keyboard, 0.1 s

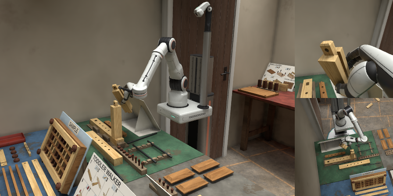R -169 550 1824, -46 75 48, 11 -49 86, 49, tips 21 30 176, 34 101 178, 9 101 178, -14 60 79, -31 59 72. Base. Camera 1595, 0 29 96, 100 0 0

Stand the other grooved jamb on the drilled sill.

> a16 r1 w11 k1 e3 j2 x15
